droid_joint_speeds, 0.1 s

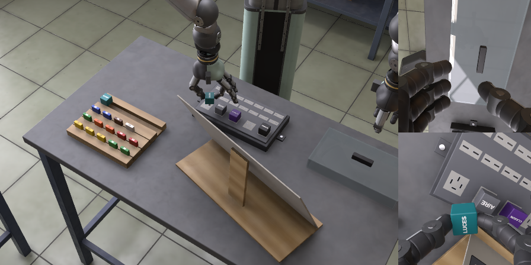R joints 93 42 -117 113 -64 -6 64, 444 -197 967, -2 4 -100, -9 99 4, 22, tips 0 -21 144, 23 78 145, 0 19 146, -23 78 145. L joints 105 33 -123 82 -71 17 -70, 587 278 1055, -6 3 -100, 89 -45 -7, 29, tips 0 24 145, 23 -23 147, 0 -23 147, -23 -23 147. Torso joints 885. Base. Camera 1553 -99 2075, -65 -8 -76, -11 99 -1

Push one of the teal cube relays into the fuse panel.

[0.00, -0.47, 0.03, -0.23, 0.00, 0.09, -0.81, 0.94, 0.000, 0.000, 0.000, 0.000, 0.000, 0.000, 0.000, 0.000, 0.000, 0.000, 0.000, 0.000, 0.00, 0.00, 0.00, 0.00, 0.00, 0.00, 0.00, 0.76, 0.000, 0.000, 0.000, 0.000, 0.000, 0.000, 0.000, 0.000, 0.000, 0.000, 0.000, 0.000, 0.000, 0.000, 0.000, 0.00]
